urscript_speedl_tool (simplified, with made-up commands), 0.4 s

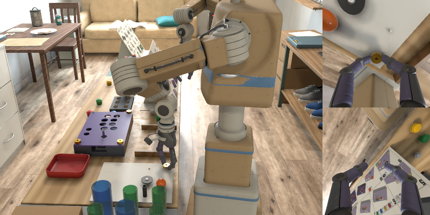R 107 587 1591, 0 100 0, -85 0 -53, 36, tips 0 -27 146, 0 26 147. L 7 723 1043, 0 100 0, -55 0 83, 19, tips 0 19 146, 0 -17 146. Base. Camera 749, -1 43 90, 100 2 0

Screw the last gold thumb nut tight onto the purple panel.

right: speedl(in_tool([0.000, 0.000, 0.000, 0.00, 0.00, 0.00]), a=5)
right: rq_move(182)
right: set_thumb([0.000, 0.000, 0.000])
right: set_index([0.000, 0.000, 0.000])
left: speedl(in_tool([0.001, 0.000, -0.022, 0.00, 0.00, 0.00]), a=5)
left: rq_move(246)
left: set_thumb([0.000, -0.003, -0.001])
left: set_index([0.000, 0.000, 0.000])
set_base([0.000, 0.000, 0.000])
